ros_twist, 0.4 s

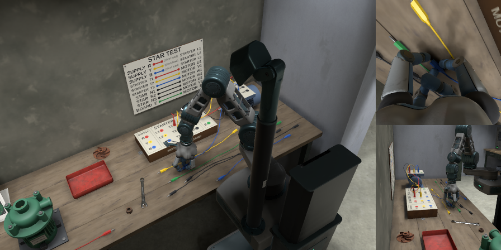R 432 185 779, 0 8 -100, 11 -99 -8, 0, tips 0 -39 158, 16 0 158, 0 -23 98, -12 0 154. Base. Camera -532 624 2006, 67 -32 -67, -49 -87 -7

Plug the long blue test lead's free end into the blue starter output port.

twist: {linear: {x: 0.000, y: 0.000, z: 0.000}, angular: {x: 0.00, y: 0.00, z: 0.00}}
gripper: {position: 0.000}
thumb: {thumb_x: 0.000, thumb_y: 0.000, thumb_z: 0.000}
index: {index_x: 0.011, index_y: 0.000, index_z: -0.001}
middle: {middle_x: 0.000, middle_y: 0.000, middle_z: 0.000}
ring: {ring_x: 0.000, ring_y: 0.000, ring_z: 0.000}
cmd_vel: {linear: {x: 0.000, y: 0.000}, angular: {z: 0.000}}
